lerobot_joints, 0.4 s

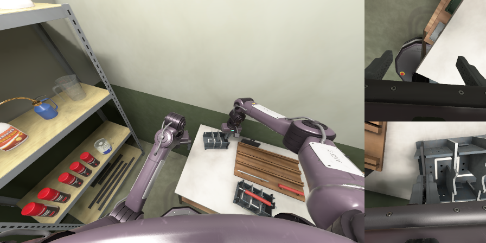R joints 67 36 -87 49 -70 -7 104, 571 -335 762, 0 0 -100, 6 100 0, 3. L joints 12 -8 -29 100 -2 -115 32, 443 1 883, 0 0 -100, 0 -100 0, 110. Torso joints 744. Base. Camera 134 -7 1452, 65 -4 -76, -6 -100 0
{"right_j1.pos": 67.2, "right_j2.pos": 36.3, "right_j3.pos": -87.0, "right_j4.pos": 49.2, "right_j5.pos": -69.8, "right_j6.pos": -6.8, "right_j7.pos": 104.4, "right_grip.pos": 3, "left_j1.pos": 12.5, "left_j2.pos": -8.2, "left_j3.pos": -29.4, "left_j4.pos": 100.1, "left_j5.pos": -2.2, "left_j6.pos": -114.8, "left_j7.pos": 32.4, "left_grip.pos": 100, "t1.pos": 744.3, "forward.pos": 0.0, "left.pos": 0.0, "turn_left.pos": 0.0}

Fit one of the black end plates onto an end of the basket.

{"right_j1.pos": 67.1, "right_j2.pos": 36.4, "right_j3.pos": -87.0, "right_j4.pos": 49.3, "right_j5.pos": -69.8, "right_j6.pos": -6.8, "right_j7.pos": 104.5, "right_grip.pos": 17, "left_j1.pos": 12.5, "left_j2.pos": -8.2, "left_j3.pos": -29.4, "left_j4.pos": 100.0, "left_j5.pos": -2.2, "left_j6.pos": -114.8, "left_j7.pos": 32.4, "left_grip.pos": 100, "t1.pos": 744.3, "forward.pos": -0.1, "left.pos": 0.1, "turn_left.pos": 0.0}
